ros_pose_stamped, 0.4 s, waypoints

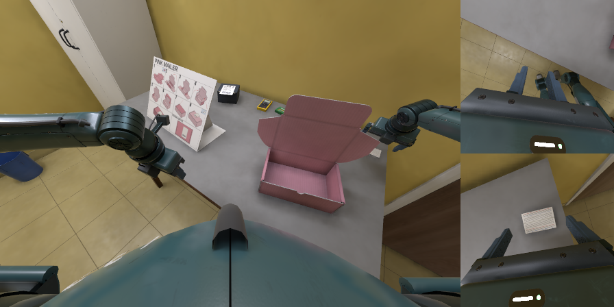R 560 -597 912, 36 -33 -87, -67 -74 1, 110. L 369 162 970, 24 -11 -97, -41 -91 0, 39. Base. Head 0 48. Camera 108 0 1340, 67 0 -74, 0 -100 0
right_pose: {position: {x: 0.5597, y: -0.5973, z: 0.9123}, orientation: {x: 0.903, y: -0.347, z: 0.236, w: 0.093}}
right_gripper: {position: 0.1099}
left_pose: {position: {x: 0.3686, y: 0.1623, z: 0.9701}, orientation: {x: 0.969, y: -0.207, z: 0.128, w: 0.029}}
left_gripper: {position: 0.0389}
base: {forward: 0.0000, left: 0.0000, turn_left: 0.000}
head: {pan: 0.000, tilt: 0.836}

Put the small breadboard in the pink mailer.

right_pose: {position: {x: 0.5722, y: -0.6085, z: 0.8561}, orientation: {x: 0.903, y: -0.346, z: 0.236, w: 0.093}}
left_pose: {position: {x: 0.3688, y: 0.1622, z: 0.9700}, orientation: {x: 0.969, y: -0.207, z: 0.128, w: 0.029}}
base: {forward: 0.0000, left: -0.0001, turn_left: 0.000}
